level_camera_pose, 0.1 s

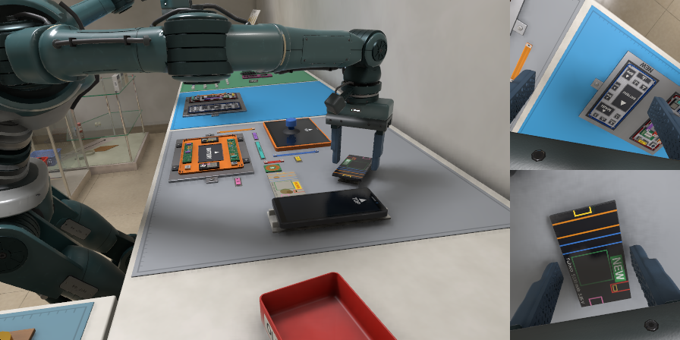R 180 294 656, -1 100 1, -86 -1 51, 66. L -215 101 1067, 0 100 0, -46 0 89, 110. Base. Camera 1179, -2 42 91, 100 6 0
R545573414499600501414499551066 L446525517500600500454500589110 B500500500

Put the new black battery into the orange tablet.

R545574414499600501415499552066
